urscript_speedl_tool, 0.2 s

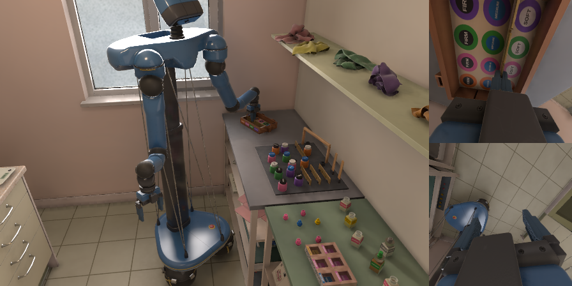R -304 965 1060, 0 100 -7, -70 -5 -71, 94. L 274 1042 2155, 0 100 0, -84 0 -54, 3. Base. Camera 1947, -1 50 87, 100 2 0

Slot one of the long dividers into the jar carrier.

speedl(in_tool([0.000, 0.000, 0.000, 0.00, 0.00, 0.00]), a=5) # right
rq_move(0) # right
speedl(in_tool([0.000, 0.000, 0.000, 0.00, 0.00, 0.00]), a=5) # left
rq_move(215) # left
set_base([0.000, 0.000, 0.00])
